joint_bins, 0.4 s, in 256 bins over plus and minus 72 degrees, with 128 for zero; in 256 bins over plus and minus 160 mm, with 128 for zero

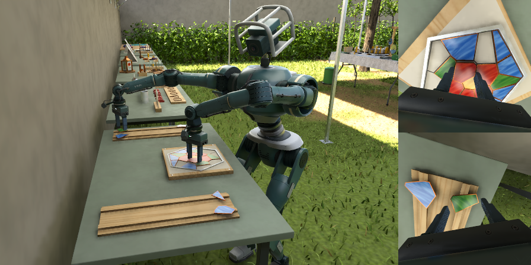R joints 96 67 -115 43 -74 79 -23, 441 -658 841, 0 0 -100, -6 -100 0, 74. L joints 102 2 -113 86 -75 68 86, 425 -53 837, -1 0 -100, 12 -99 0, 46. Torso joints 321. Base. Camera 1251 883 1400, -63 -70 -34, -74 68 -1

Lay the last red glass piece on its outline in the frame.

124 129 129 127 130 125 127 171 127 128 128 128 128 128 128 84 128 128 128 128
